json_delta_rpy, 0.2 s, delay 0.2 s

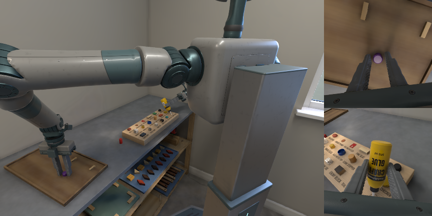R 656 -66 112, 21 85 -49, 89 -37 -27, 42. L 301 650 25, 0 0 -100, -47 -89 0, 32. Base. Camera -415 515 614, 82 -41 -40, -44 -90 2

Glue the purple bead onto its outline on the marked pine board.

{"right": {"grip": 0.30}}
